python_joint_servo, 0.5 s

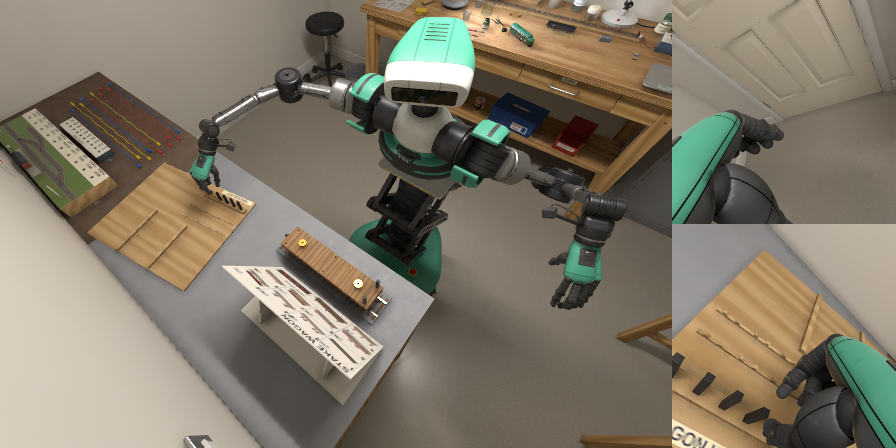R joints 110 76 -106 68 110 -52 -26, 574 -536 933, 1 0 -100, 98 21 1, 11, tips 15 28 124, 15 65 125, 6 44 74, -10 41 66, -21 39 59. L joints 136 138 -86 131 78 -94 12, 240 539 1029, 0 0 -100, -90 -43 1, 96, tips 15 12 123, 21 -106 124, 4 -106 125, -13 -107 122, -28 -104 102. Torso joints 218. Base. Camera 825 348 1826, -39 -39 -84, -65 76 -5
right.servo_j([1.925, 1.321, -1.850, 1.191, 1.913, -0.905, -0.450])
right.gripper.move(0.011)
right.move_thumb(0.015, 0.028, 0.124)
right.move_index(0.015, 0.065, 0.125)
right.move_middle(0.006, 0.044, 0.074)
right.move_ring(-0.010, 0.041, 0.066)
right.move_little(-0.021, 0.039, 0.059)
left.servo_j([2.367, 2.415, -1.498, 2.286, 1.354, -1.637, 0.216])
left.gripper.move(0.096)
left.move_thumb(0.015, 0.012, 0.123)
left.move_index(0.021, -0.106, 0.124)
left.move_middle(0.004, -0.106, 0.125)
left.move_ring(-0.013, -0.107, 0.122)
left.move_little(-0.028, -0.104, 0.102)
torso.move(0.218)
base.move(0.000, 0.000, 0.000)

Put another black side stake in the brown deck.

right.servo_j([1.873, 1.322, -1.852, 1.191, 1.937, -0.849, -0.460])
right.move_thumb(0.015, 0.029, 0.124)
right.move_index(0.015, 0.066, 0.126)
